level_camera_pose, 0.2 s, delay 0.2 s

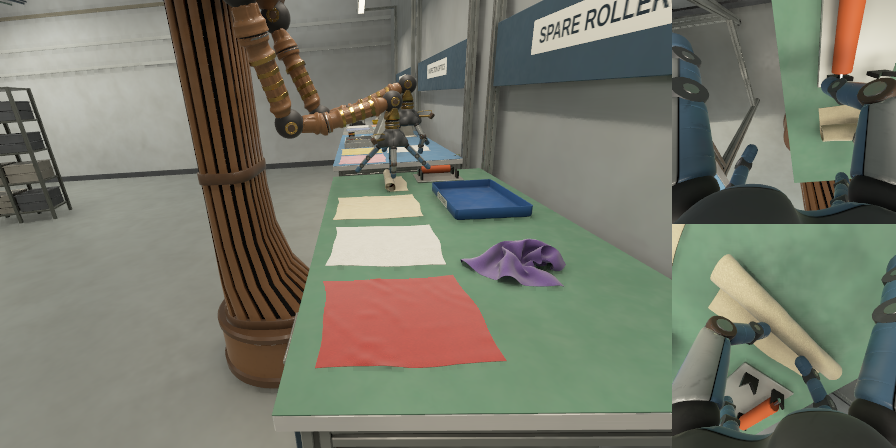R 218 316 1448, 0 100 0, 8 0 100, 59, tips 0 -40 179, 146 0 157, 0 39 178, -146 0 158. L 319 254 1653, 0 100 -1, 58 0 -81, 140, tips 0 80 178, 140 0 163, 0 -79 179, -146 0 157. Base. Camera 1186, -2 34 94, 100 7 0
R554579612500600500508500600059t500500500i500500500m500500500r500500500 L580564663500600499558500419140t500500500i500500500m500500500r500500500 B500500500

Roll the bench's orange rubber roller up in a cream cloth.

R555580612500600500508500600063t500498501m501502501 L580564663500600500558500419140i506500494
